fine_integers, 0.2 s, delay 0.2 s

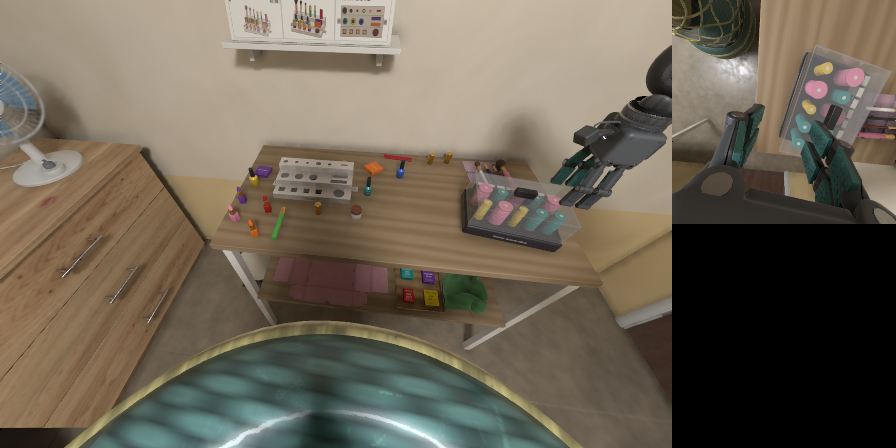R 597 -417 230, 0 0 -100, 99 -11 0, 60. Camera 126 13 582, 63 11 -77, 18 -98 0
59736,-41666,22951,23406,20912,22,6022

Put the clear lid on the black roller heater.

done
